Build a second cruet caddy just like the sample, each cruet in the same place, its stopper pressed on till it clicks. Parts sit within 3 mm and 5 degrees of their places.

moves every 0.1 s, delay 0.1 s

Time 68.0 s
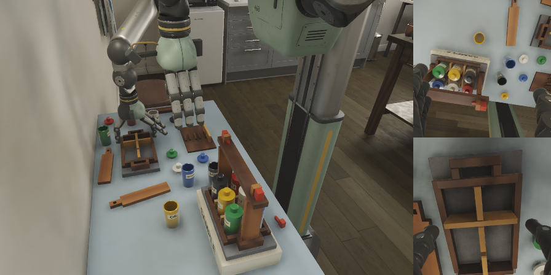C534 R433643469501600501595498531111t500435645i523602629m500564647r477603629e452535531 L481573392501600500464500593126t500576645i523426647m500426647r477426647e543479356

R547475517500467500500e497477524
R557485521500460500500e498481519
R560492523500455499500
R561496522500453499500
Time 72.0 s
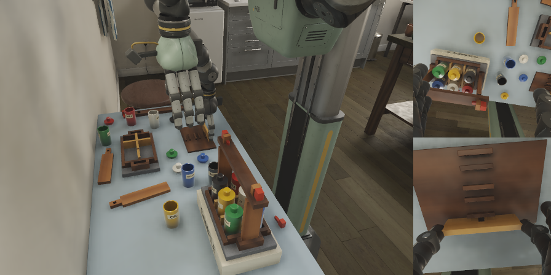C534 R495651491499600502473498596092t500444645i523578645m500554647r477582644e452540534 L482573392501600500464500593126t500576645i523426647m500426647r477426647e543479356

R475475485500516500500
R461477477500527500500m500460495r500497501
R451481472500536500500e498483501
R445485469499543500500e499488498
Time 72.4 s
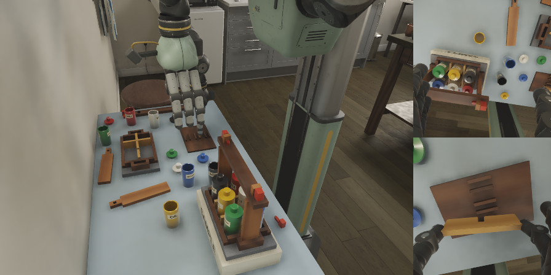C534 R482641483499600502504498600092t500444645i523578645m500554647r477579645e451532536 L482573392500600500464500593126t500576645i523426647m500426647r477426647e543479356

R445488468499546501500
R445490469500546501500
R445491468500546500500
R445493468500544500500
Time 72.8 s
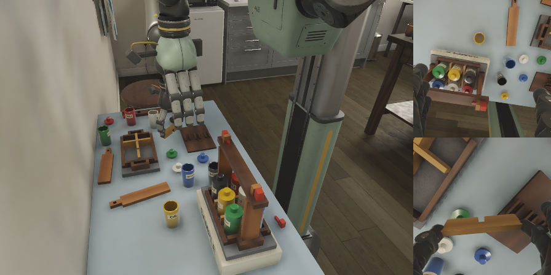C534 R458636469501600502566498575093t500444645i523578645m500554647r477578645e451531531 L482573392501600500464500593126t500576645i523426647m500426647r477426647e543479356

R447496470500540501500
R457503476500530501500
R470509483499519501500
R485513493499509501500
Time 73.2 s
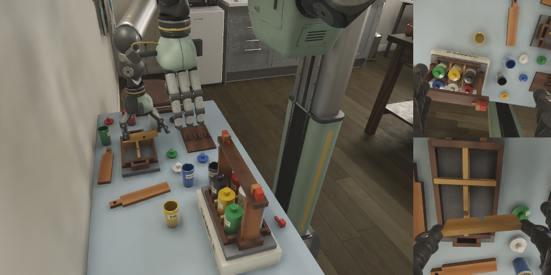C534 R437636456502600501595497532093t500444645i523578645m500554647r477578645e454535519 L482573392501600500464500593126t500576645i523426647m500426647r477426647e543479356

R496512499
R501507502
hold
hold
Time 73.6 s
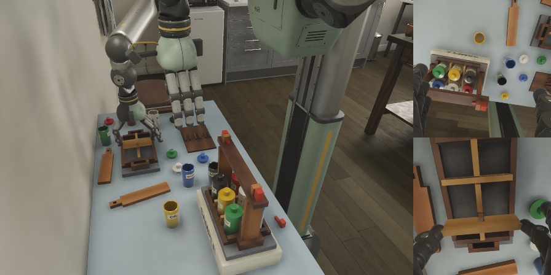C534 R435640455502600500596498527093t500444645i523578645m500554647r477578645e454537518 L482573392500600500464500593126t500576645i523426647m500426647r477426647e543479356

hold
R500501501
R500503501
R501504501
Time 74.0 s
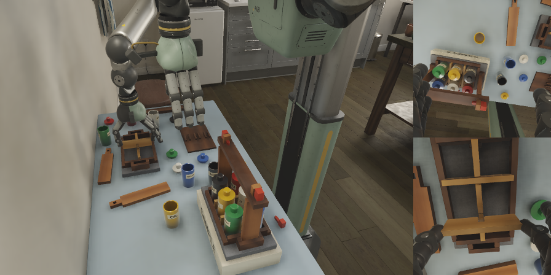C534 R435642455502600500596498527093t500444645i523578645m500554647r477578645e454538518 L482573392501600500464500593126t500576645i523426647m500426647r477426647e543479356

R501504501501501500500
R501505501
R501505501
R500505502
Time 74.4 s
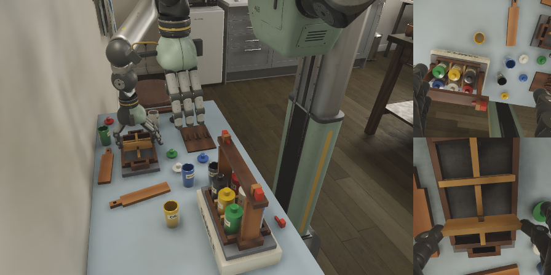C534 R435644455502600501596498526093t500444645i523578645m500554647r477578645e455539516 L482573392500600500464500593126t500576645i523426647m500426647r477426647e543479356

R501505502
R501505501
R501505501
R501505501
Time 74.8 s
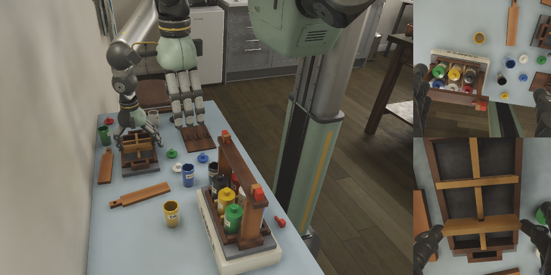C534 R435646455502600501596498526093t500444645i523578645m500554647r477578645e456541516 L482573392500600500464500593126t500576645i523426647m500426647r477426647e543479356

R501504501
R501504501
R501505502
R501505502
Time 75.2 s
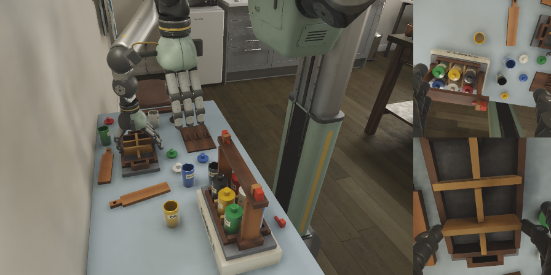C534 R435649455502600501596498526093t500444645i523578645m500554647r477578645e456542515 L482573392500600500464500593126t500576645i523426647m500426647r477426647e543479356

R501505501
R501505501
R501503501
hold
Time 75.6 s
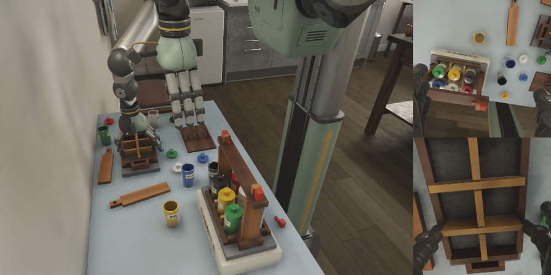C534 R435651455502600501596498526093t500444645i523578645m500554647r477578645e456543514 L482573392500600500464500593126t500576645i523426647m500426647r477426647e543479356

hold
R501500501t500524499m500464496r500499500
R501499501t500511500m500483500
Rt500499500m500500501r500501500
Rm500501500r500501500
hold
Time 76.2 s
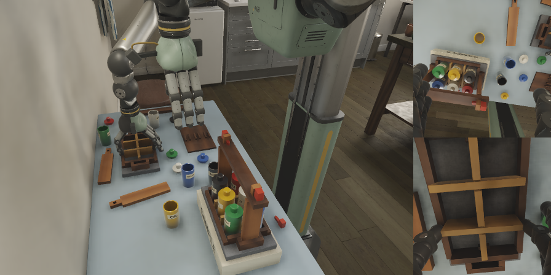C534 R435651455502600501596498526097t500442645i523578645m500556647r477579645e456543514 L482573392501600500464500593126t500576645i523426647m500426647r477426647e543479356

Rt500500501
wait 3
R501499502t500494500i500525484r500524484
Rt500498501i500523486m500494501r500522486
Rt500503501i500512493m500490501r500512493
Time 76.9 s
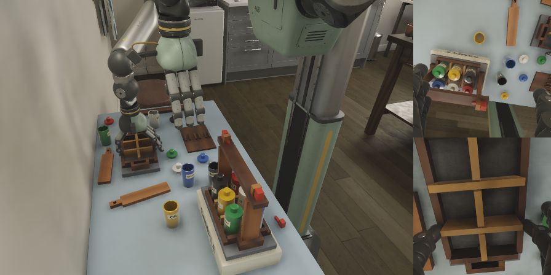C534 R435651455502600501596498526100t500439646i523590638m500556647r477590638e456543515 L482573392500600500464500593126t500576645i523426647m500426647r477426647e543479356

Rt500508501i500495504m500484500r500494504
Rt500508501i500494505m500484500r500494505
R500494501t500506501i500497502m500487500r500497502
R499487501t500502500i500504497m500497501r500505497
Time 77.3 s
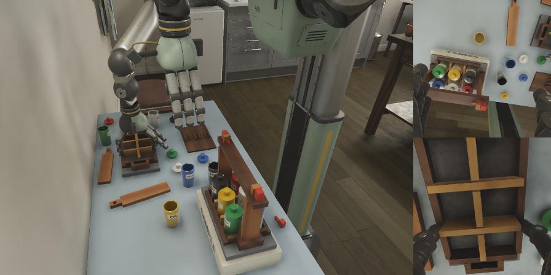C534 R435650455502600501596498526095t500440646i523593637m500552647r477593637e456543515 L482573392500600500464500593126t500576645i523426647m500426647r477426647e543479356

R499476503499503500500t500497499i500508494m500507500r500508494
R500463507499509500500t500495498i500510492m500510499r500510492e492478514
R500456520500516500500t500510500i500506495m500486500r500506494e491472528
R500457537500523500500t500522500i500501499m500468498r500499500e490469541
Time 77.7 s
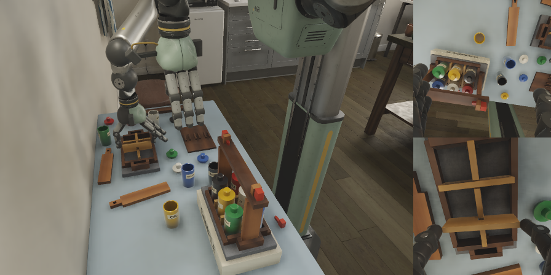C534 R434636459501600500599499513100t500439645i523600632m500557647r477600631e453534523 L482573392501600500464500593126t500576645i523426647m500426647r477426647e543479356

R499468552500528500500t500530499i500495504m500457494r500494505e493470552
R498482562500531499500t500498499i500502498m500510499r500503498e498481558
R494493565499533499500t500492499m500521501e502496560
R486498563499535499500t500492499i500505496m500520501e506501555
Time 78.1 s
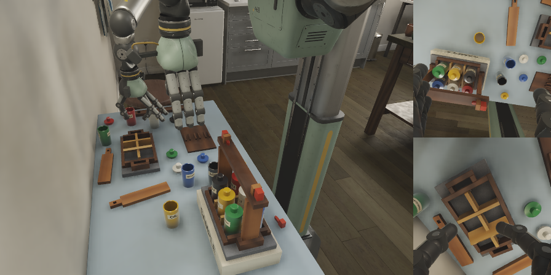C534 R432626483501600498595499468073t500452646i523600631m500542647r477601631e451526548 L482572392500600500464500593126t500576645i523426647m500426647r477426647e542479356

R476500558499535499500t500503499m500501499
R463498550499535499500t500509500m500493500
R454501541500534499500t500511500m500490500
R445500534500534499500t500511500m500489500
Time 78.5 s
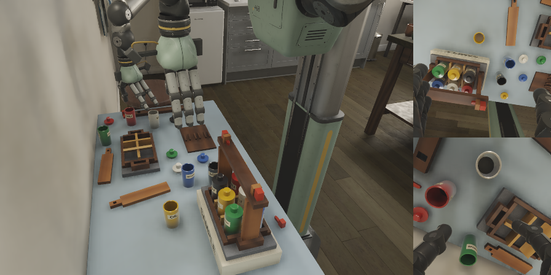C534 R417627505501600496565496424067t500456645i523603629m500541647r477602630e455527564 L482573392500600500464500593126t500576645i523426647m500426647r477426647e543479356

R444504526500531499500m500488500
R445511522500529499500t500509500m500488500
R455519517500524500500t500510500m500489500e493513461
R472525511500516501500t500511500m500495500
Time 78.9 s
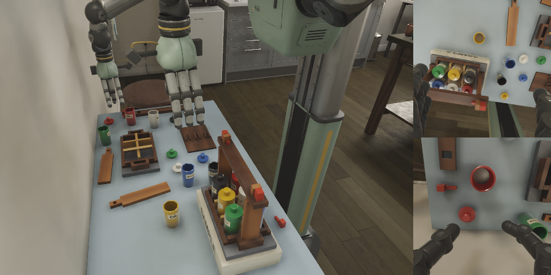C534 R396630514502600495531494405047t500465645i523603629m500529647r477602630e452532552 L481573392501600500464500593126t500576645i523426647m500426647r477426647e543479356

R486523505500509501500t500505500m500496500
R497519502t500505500
R501511500t500509497i500498501m500486496r500499501
Rt500502500i500499500m500499500r500500499
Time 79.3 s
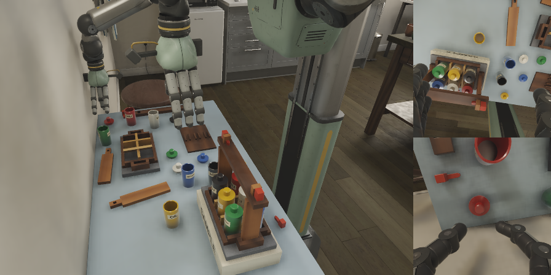C534 R390640516502600494519494402034t500473645i523603629m500524647r477602630e452538546 L482573392500600500464500593126t500576645i523426647m500426647r477426647e543479356

Rt500501500i500501499
Rr500502498
Rr500502498
hold
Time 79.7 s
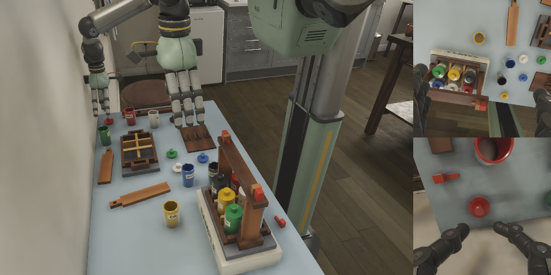C534 R390640516501600494519494402030t500475645i523603629m500522647r477600632e452538546 L482573392501600500464500593126t500576645i523426647m500426647r477426647e543479356

R502499501m500501500r500504496
Rr500503497
R502499500r500503498
hold
Rr500504496
Rr500502498
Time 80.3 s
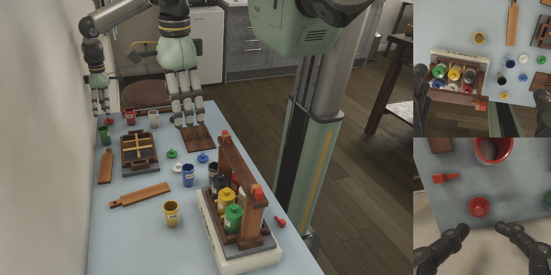C534 R390640516501600494519494402031t500475645i523603629m500523647r477601630e452538546 L482573392501600500464500593126t500576645i523426647m500426647r477426647e543479356

R502501501
R503511501
R503522501
R503526501
